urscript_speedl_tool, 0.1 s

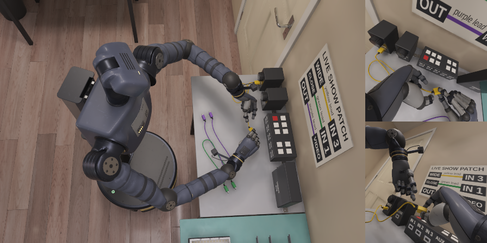R 363 1389 515, 47 44 77, 39 -88 26, 0, tips 15 36 124, 16 58 125, 7 45 63, -10 42 56, -22 42 51. L 352 1357 574, 12 63 -77, -73 -47 -49, 18, tips 15 -24 124, 15 -70 125, 6 -43 74, -10 -40 66, -21 -39 59. Base. Camera 2322, 3 93 38, 100 -3 0

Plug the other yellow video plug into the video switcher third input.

speedl(in_tool([0.000, 0.000, 0.000, 0.00, 0.00, 0.00]), a=5) # right
rq_move(255) # right
set_thumb([0.000, 0.000, 0.000]) # right
set_index([0.000, 0.000, 0.000]) # right
set_middle([0.000, 0.000, 0.000]) # right
set_ring([0.000, 0.000, 0.000]) # right
set_little([0.000, 0.000, 0.000]) # right
speedl(in_tool([-0.006, -0.021, 0.070, -0.34, 0.12, -0.24]), a=5) # left
rq_move(207) # left
set_thumb([0.000, 0.000, 0.000]) # left
set_index([0.000, 0.000, 0.000]) # left
set_middle([0.000, 0.000, 0.000]) # left
set_ring([0.000, 0.000, 0.000]) # left
set_little([0.000, 0.000, 0.000]) # left
set_base([0.000, 0.000, 0.00])
